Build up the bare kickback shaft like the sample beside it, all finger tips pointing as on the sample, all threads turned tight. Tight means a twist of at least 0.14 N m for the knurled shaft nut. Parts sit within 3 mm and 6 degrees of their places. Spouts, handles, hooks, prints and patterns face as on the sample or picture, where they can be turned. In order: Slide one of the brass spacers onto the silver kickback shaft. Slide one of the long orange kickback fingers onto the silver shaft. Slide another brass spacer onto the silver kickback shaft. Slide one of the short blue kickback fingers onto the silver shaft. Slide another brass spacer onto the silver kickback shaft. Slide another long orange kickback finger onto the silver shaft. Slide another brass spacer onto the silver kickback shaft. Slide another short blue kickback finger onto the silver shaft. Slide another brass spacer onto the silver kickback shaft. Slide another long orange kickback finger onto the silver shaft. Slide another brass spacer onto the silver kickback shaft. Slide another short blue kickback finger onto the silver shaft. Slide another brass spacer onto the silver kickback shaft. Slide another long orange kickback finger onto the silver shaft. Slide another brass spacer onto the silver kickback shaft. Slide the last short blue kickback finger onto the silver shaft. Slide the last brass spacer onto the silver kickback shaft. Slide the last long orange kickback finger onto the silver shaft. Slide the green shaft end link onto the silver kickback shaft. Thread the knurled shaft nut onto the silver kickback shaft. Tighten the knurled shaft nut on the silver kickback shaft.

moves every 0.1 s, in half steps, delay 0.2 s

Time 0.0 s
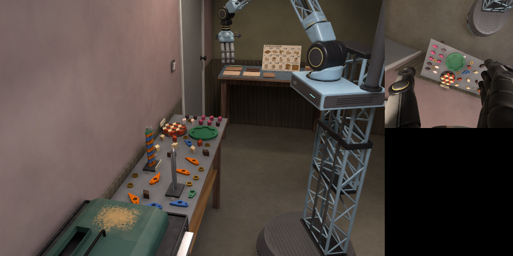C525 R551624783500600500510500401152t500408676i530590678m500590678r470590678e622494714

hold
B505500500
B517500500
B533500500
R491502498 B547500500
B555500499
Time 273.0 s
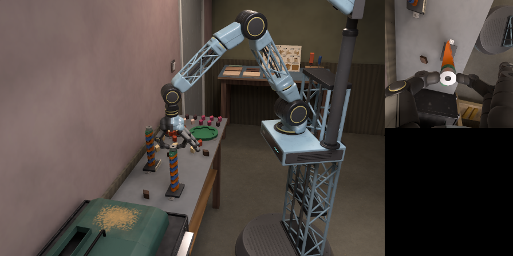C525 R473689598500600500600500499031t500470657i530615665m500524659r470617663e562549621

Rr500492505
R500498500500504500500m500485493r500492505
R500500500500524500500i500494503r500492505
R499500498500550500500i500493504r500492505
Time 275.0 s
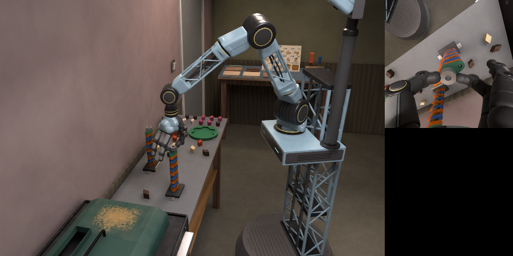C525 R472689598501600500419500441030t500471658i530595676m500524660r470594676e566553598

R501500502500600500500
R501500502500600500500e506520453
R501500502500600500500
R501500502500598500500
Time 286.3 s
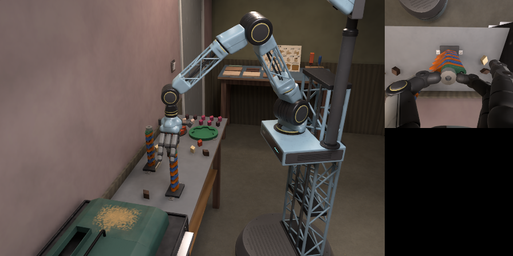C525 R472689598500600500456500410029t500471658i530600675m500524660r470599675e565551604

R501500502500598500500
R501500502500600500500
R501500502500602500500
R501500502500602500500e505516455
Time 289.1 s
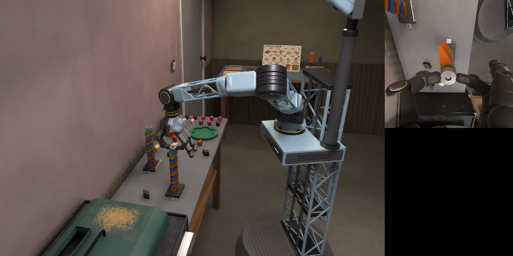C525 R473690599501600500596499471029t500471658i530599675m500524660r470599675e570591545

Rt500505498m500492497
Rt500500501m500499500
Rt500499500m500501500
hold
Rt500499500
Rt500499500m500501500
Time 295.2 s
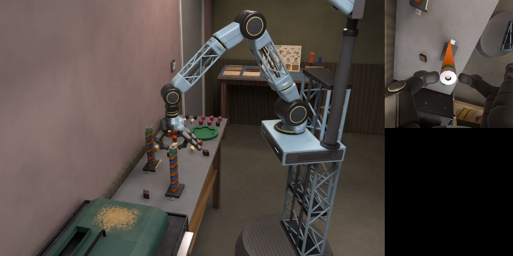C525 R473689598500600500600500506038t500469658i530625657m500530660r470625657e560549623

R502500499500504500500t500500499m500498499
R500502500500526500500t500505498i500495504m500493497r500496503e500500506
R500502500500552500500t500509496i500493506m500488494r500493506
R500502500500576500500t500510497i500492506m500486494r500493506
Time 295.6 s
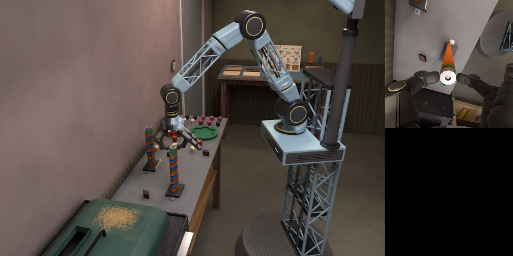C525 R473689598501600500600499504033t500469658i530624657m500526660r470624657e560550623

R499500498500590500500t500510497i500492506m500486494r500492506
R500500500500596500500t500510497i500492506m500486494r500492506
R500500500500596500500i500492505r500492506
R499500498500594500500i500492505r500492505e509502464
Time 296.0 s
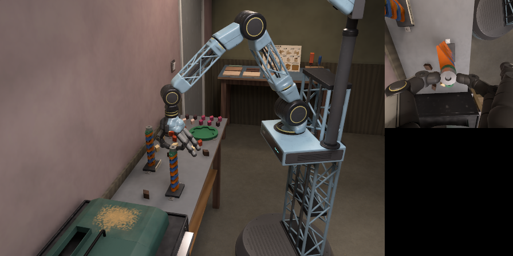C525 R473690598501600500591499458030t500471657i530616664m500524659r470616664e561550621

R499500498500594500500i500492505r500492505
R499500498500596500500i500492505r500494504
R500500500500596500500i500492505r500493504
R500500500502596499500i500492504r500496502
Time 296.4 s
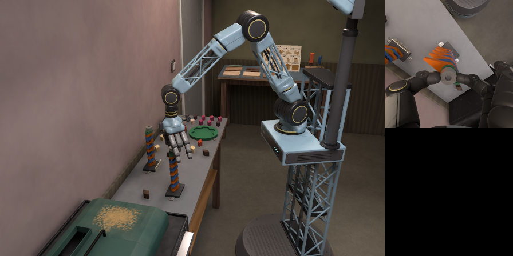C525 R472690598500600500543500410030t500471657i530606670m500524659r470606671e562550614

R498500501502596499500
R498500501500596500500r500498501e504506462
R498500501500596500500
R500502500500596500500
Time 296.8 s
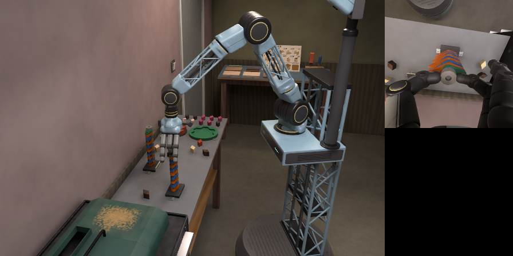C525 R472690598501600500476501403030t500471657i530597675m500525659r470600674e564551608

R498502501500598500500
R498500501500600500500e506512461
R498500501500600500500
R501502502500600500500
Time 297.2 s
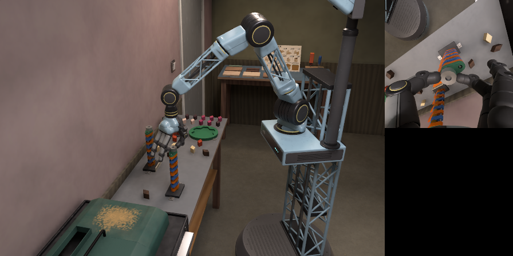C525 R472690598500600500419500441030t500471657i530596676m500525660r470599675e565552601

R501502502500600500500e505516457
R501502502499600498500
R501500502500600500500
R501502502500600500500e506520451
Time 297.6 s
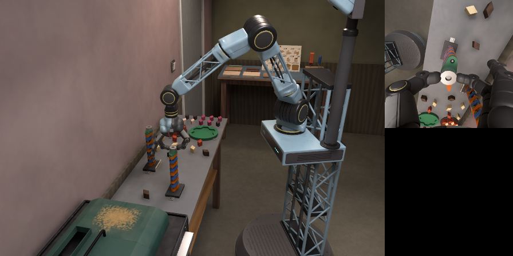C525 R472690599500600500400500510030t500471657i530596676m500525659r470599675e566555593

R501500502502600499500
R501502502501602498500
R501502502500602500500
R501502502500600500500e508528450
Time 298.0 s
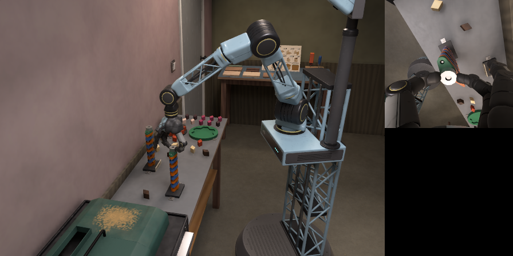C525 R472690599501600500439500579030t500471657i530596676m500525659r470599675e568560580

R502502501500600500500
R502502501500600500500
R502500501500600500500e504536445
R502502501500600500500
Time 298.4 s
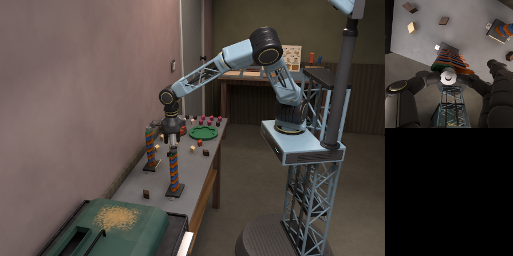C525 R472690599501600500507500600030t500471657i530596676m500525659r470599675e569566571

R502502499500598500500
R502500501500596500500
R502502499499596498500e502546452
R502502499499596498500
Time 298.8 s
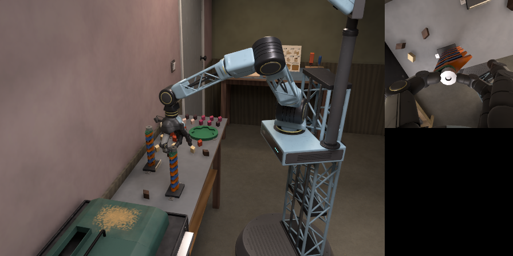C525 R473690599500600500564500577030t500471657i530596676m500524659r470599675e570572562

R502502499500596500500
R502502499500592500500e500552452
R502500499500578500500e498560451
R500502500500562500500
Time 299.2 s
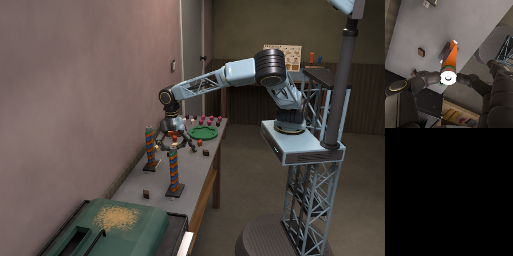C525 R473690599501600500598499518030t500471657i530596676m500524659r470599675e570581553

R500500500500538500500
R500500500500516500500
hold
hold
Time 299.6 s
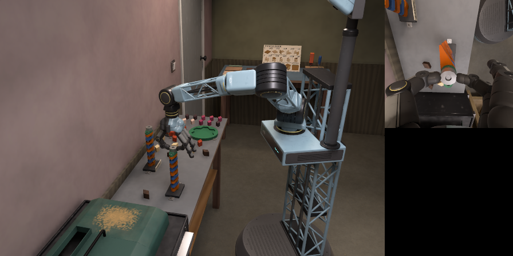C525 R473690599500600500596500472030t500471657i530596676m500524659r470599675e570590546

Rt500506498i500499500m500491497r500499500
Rt500501500i500499500m500498500r500499500
Rt500499500i500501500m500501500r500501500
Ri500501500r500501500
Rt500499500
Rt500499500m500501500
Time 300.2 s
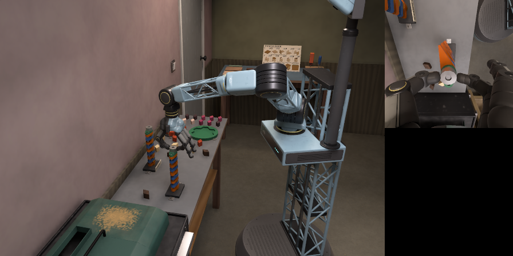C525 R473690599500600500596500471033t500470658i530596676m500526660r470599675e570590546

Rt500496500m500504500
Rt500494500i500513493m500506500r500511493
Rt500495500i500518489r500518488
Rt500499500i500521486m500502500r500519487
Ri500515489r500515489
Ri500510493r500509493
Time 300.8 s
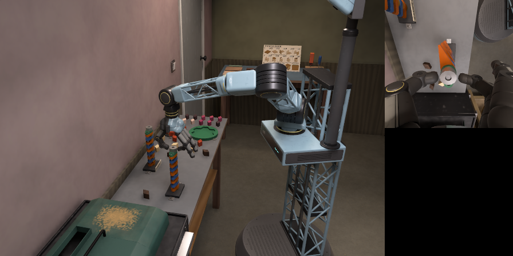C525 R473690599500600500596500471043t500465658i530606670m500531660r470608670e570590546

Ri500506495r500505496
Ri500503497
R500500500500490500500i500501499r500501499
R501500502500468500500i500503497
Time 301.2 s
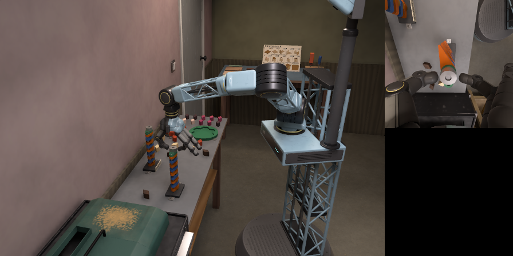C525 R473690599500600500596500471043t500465658i530622659m500532660r470624658e570590546

R501500502500442500500i500503497e499474521
R501500502500422500500i500505496r500502498
R501500502500410500500i500503497r500503497
R501498502500406500500e500456539
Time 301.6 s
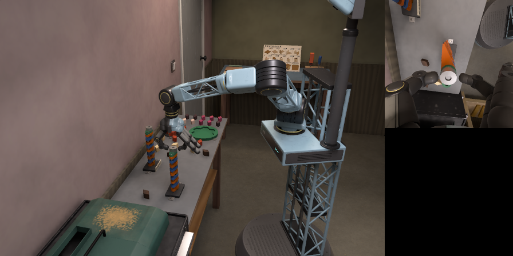C525 R473691599501600500600499500043t500465658i530620661m500532660r470622659e570585550

R501498502500404500500i500505496
R500498500500402500500i500503497
R498498501500402500500e499458544
R499498502500404500500i500505496
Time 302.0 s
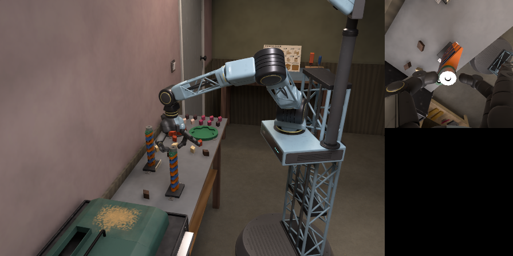C525 R473691599501600500583499556043t500465658i530620661m500532660r470622659e570578556

R500500500500404500500i500505496
R500500500500402500500
R499498502498402501500e498466548
R498500501498404501500
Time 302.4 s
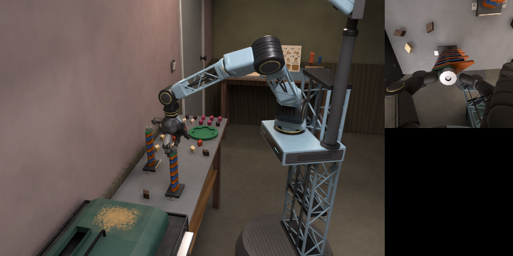C525 R472690599501600500519500598043t500465658i530623659m500532660r470622659e569567569

R499500498500404500500i500501499
R500498500501402502500
R500498500500402500500e496474547
R500500500500404500500
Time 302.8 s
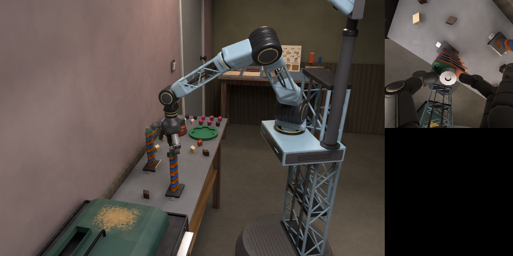C525 R472691599501600500459500591043t500465658i530624657m500532660r470622659e568563576

R498500499500404500500
R500500500498402501500e493480543
R500498500498402501500
R500500500500404500500
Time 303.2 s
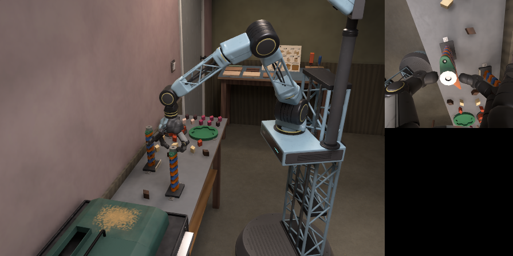C525 R472690599500600501406500534043t500465658i530625657m500532660r470622659e567556588

R500500500500404500500
R502500499500402500500
R501498498500402500500e495490536
R499498498500404500500
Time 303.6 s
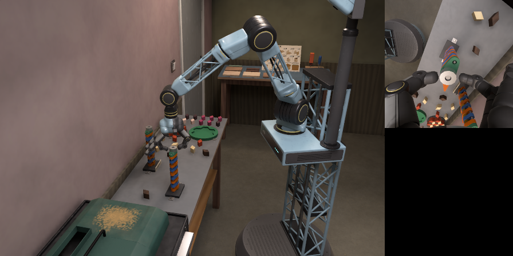C525 R472690598501600500404501474043t500465658i530625657m500532660r470622659e566554595

R500500500500408500500
R501500502500420500500
R502500501500438500500
R501500498500466500500
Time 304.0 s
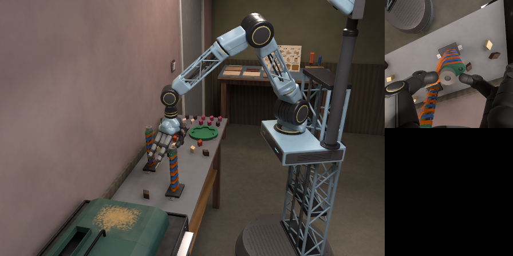C525 R472690598500600500443501418043t500465658i530625657m500532660r470622659e565552603

hold
hold
Rt500502500r500503498
Rt500505500m500496500
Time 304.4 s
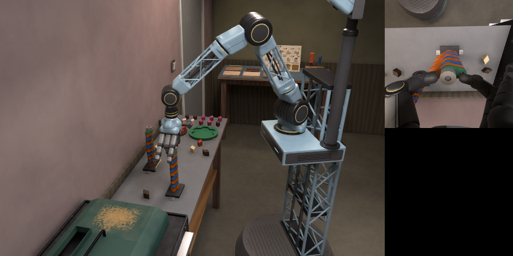C525 R472690598500600501469501405043t500465658i530625657m500532660r470622659e564551606

Rt500506500m500495500
Rm500495500
R500498500t500499500m500495500
R500498500498504501500m500495500
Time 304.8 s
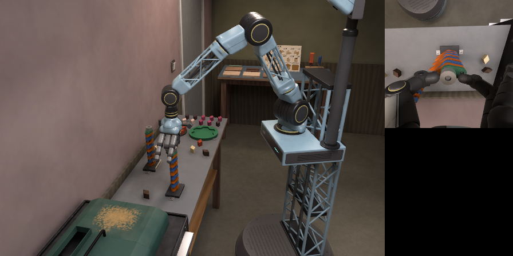C525 R472690598500600500468501405037t500469658i530625657m500529660r470624657e564551606

R500500500500524500500t500501499i500499501m500498499e500502485
R499500502499550498500t500506498i500496504m500493497r500495505
R500500500499574498500t500509496i500493506m500487493r500493506
R499502502500588500500t500509496i500492507m500486493r500493506
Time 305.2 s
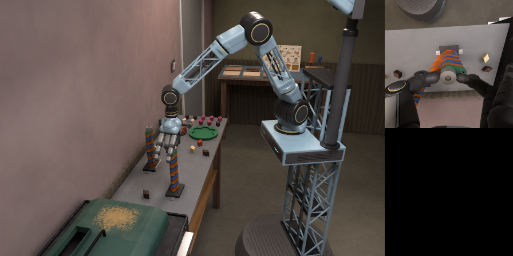C525 R472690598500600500458500409034t500469658i530625657m500526660r470624657e564552604

R501500502500594500500t500510497i500490507m500485494r500490508e508512461
R500498500500596500500i500493505m500485494r500494505
R499500502500596500500i500494504r500495503
R499500502500596500500i500492505r500497502
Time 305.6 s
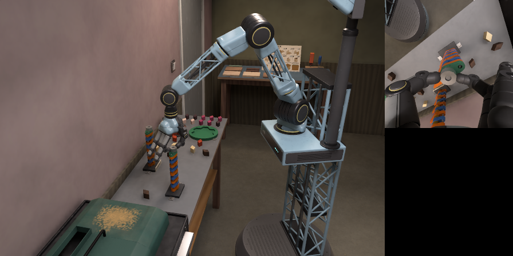C525 R472690598501600500413501451030t500471657i530613667m500525659r470613667e566554597

R501500502500596500500r500496502e507514457
R501500502500594500500i500494504r500495503
R501500502502594499500t500509496i500495503r500495503
R501500502500596500500r500495503
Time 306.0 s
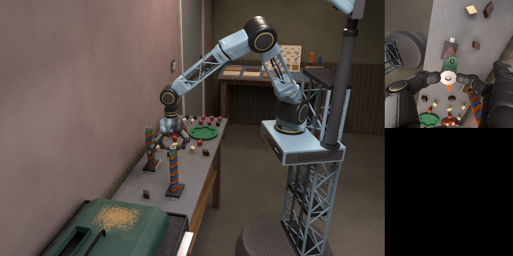C525 R472690599501600500401501510030t500471657i530605671m500524660r470608670e567555591

R501500502500596500500i500499500e506524451
R501500502500596500500
R501500502500596500500i500499500
R501500502500596500500i500497501r500499500
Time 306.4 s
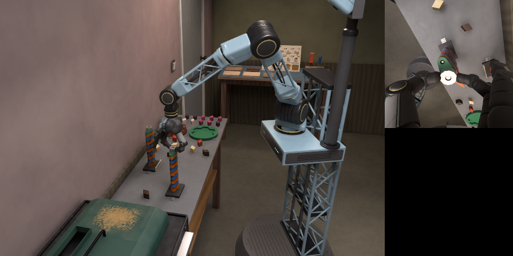C525 R472690599500600500430501571030t500471657i530601674m500524660r470602673e568559581

R501500502499596498500i500496502e505532449
R500500500499596498500i500496502r500498501
R500500500500598500500i500496502r500497501
R496500501500598500500e503542448
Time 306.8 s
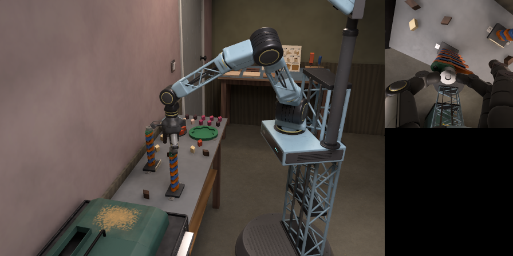C525 R473690599501600500498500600030t500471657i530598675m500524660r470600674e570567569

R498502501501598498500
R502500499501596498500i500499500r500497501
R505502497499586498500
R505500497500570500500
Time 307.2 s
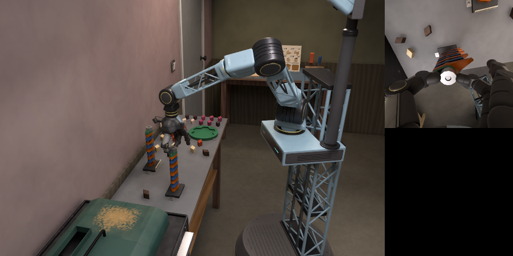C525 R472690599500600500555500584030t500471657i530595676m500524660r470597675e570573562

R502502499500542500500
hold
hold
hold
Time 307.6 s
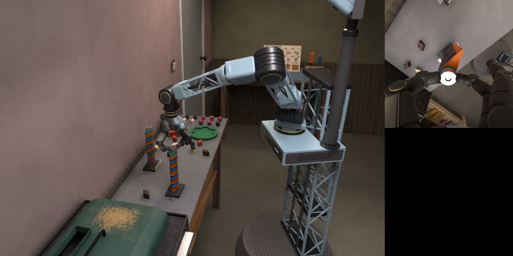C525 R472690600501600500587499549029t500471657i530594676m500524660r470595676e570578556

R503502495500516500500t500512495m500482491e502514485
R503500495500530500500m500481490
R503502495502538499500t500512495
R503502495500536500500m500480490
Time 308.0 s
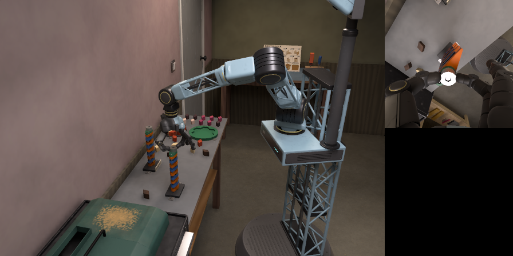C525 R472690600501600499589500545029t500471657i530594676m500524660r470595676e570579555

R503500495500524500500
R501502498
hold
hold
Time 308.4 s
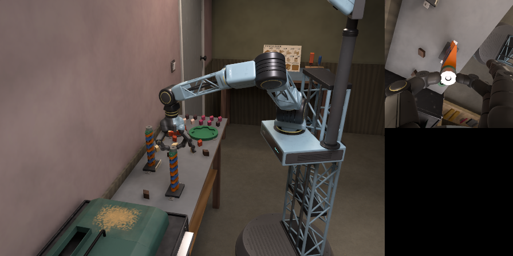C525 R473690599500600500597500525029t500472657i530594676m500524659r470595676e570582552

Rt500509496m500485493
Rt500503499m500494498
Rt500499500m500499500
Rm500501500
Rt500499500
Rt500499500
R501500502500502500500t500497500m500502500
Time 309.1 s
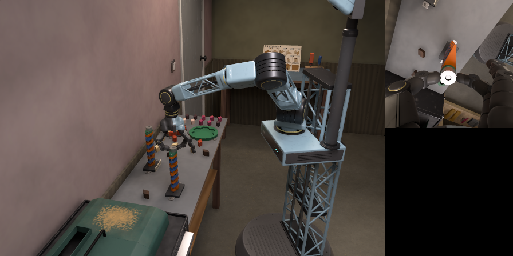C525 R473690599500600500597500524032t500470657i530594676m500525660r470595676e570582552

Rt500493502i500510495m500508500r500510495
R500500500t500488506i500517491m500513503r500519489
Rt500488511i500517490m500512508r500520488
Rt500494507i500516489m500508508r500518488
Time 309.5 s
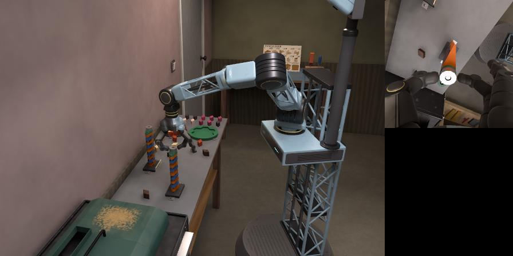C525 R473690599500600500597500523041t500466658i530600674m500530660r470600674e570582552

Ri500514490r500511492
Ri500510492r500507494
Rt500500501i500506495
Rt500501499r500503498
